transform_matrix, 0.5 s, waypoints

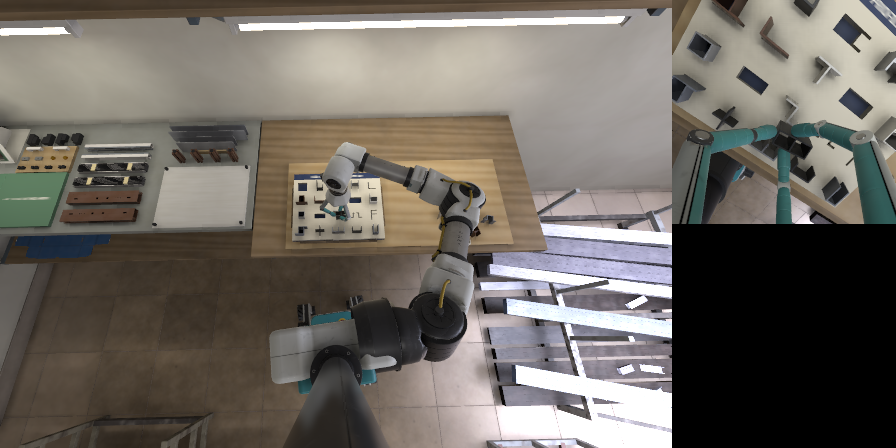R 468 -84 941, -1 -1 -100, 1 -100 1, 21, tips 0 -16 199, 15 8 199, -15 8 199. Base. Camera 33 -16 1976, 36 -5 -93, -14 -99 0
matrix: 1.000 0.007 -0.013 0.468 0.007 -1.000 -0.008 -0.084 -0.013 0.008 -1.000 0.941; gripper: 0.021; thumb: 0.000 -0.016 0.199; index: 0.015 0.008 0.199; middle: -0.015 0.008 0.199
base: 0.000 0.000 0.000

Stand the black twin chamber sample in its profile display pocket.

matrix: 0.992 -0.122 -0.012 0.500 -0.122 -0.993 -0.002 -0.001 -0.011 0.004 -1.000 0.915; gripper: 0.006; thumb: 0.000 -0.015 0.198; index: 0.010 0.007 0.197; middle: -0.010 0.006 0.197
